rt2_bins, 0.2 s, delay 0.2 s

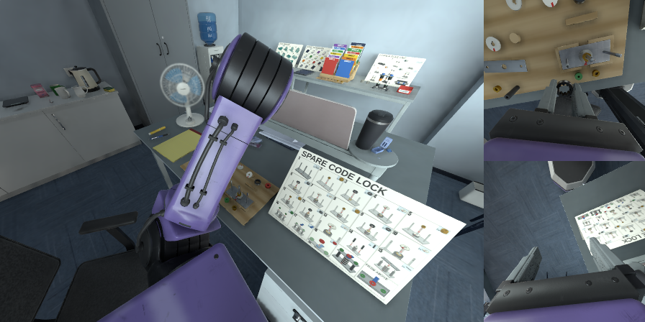R 460 -165 462, 0 0 -100, 0 100 0, 94. L 290 498 112, 0 1 -100, -19 -98 -1, 30. Base. Head 56 42. Camera 96 69 627, 42 62 -67, 83 -56 0

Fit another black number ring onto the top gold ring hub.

0 128 128 128 128 128 128 0 138 116 129 128 128 117 200 128 128 128 128 128
